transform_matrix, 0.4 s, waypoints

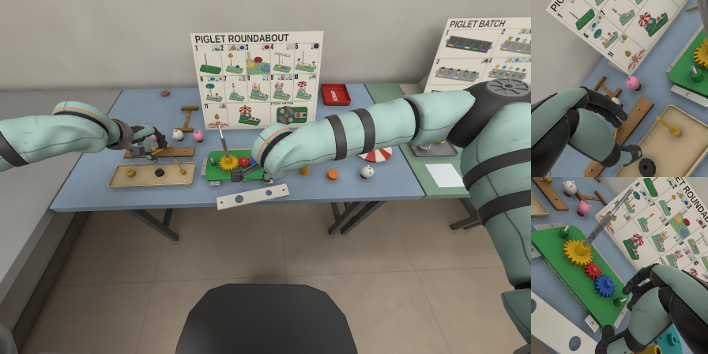R 465 15 103, 0 0 -100, 98 19 0, 31, tips 13 9 91, 13 69 92, 5 36 63. L 517 314 105, 0 0 -100, -99 11 0, 35, tips 13 -15 104, 20 -63 105, 5 -63 105. Base. Head 1 46. Camera 170 3 517, 54 1 -84, 2 -100 0
right matrix: -0.192 0.981 -0.004 0.465 0.981 0.192 0.002 0.015 0.003 -0.004 -1.000 0.103; gripper: 0.031; thumb: 0.013 0.009 0.091; index: 0.013 0.069 0.092; middle: 0.005 0.036 0.063
left matrix: -0.109 -0.994 0.000 0.517 -0.994 0.109 0.000 0.314 0.000 0.000 -1.000 0.105; gripper: 0.035; thumb: 0.013 -0.015 0.104; index: 0.020 -0.063 0.105; middle: 0.005 -0.063 0.105
base: 0.000 0.000 0.000
head: 0.017 0.803

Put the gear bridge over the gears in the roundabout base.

right matrix: -0.239 0.971 -0.004 0.431 0.971 0.239 0.005 0.044 0.006 -0.003 -1.000 0.048; index: 0.013 0.069 0.091; middle: 0.005 0.036 0.062
left matrix: -0.132 -0.991 0.000 0.510 -0.991 0.132 -0.002 0.354 0.002 0.000 -1.000 0.092; gripper: 0.036; index: 0.020 -0.064 0.105
base: 0.000 0.001 0.000
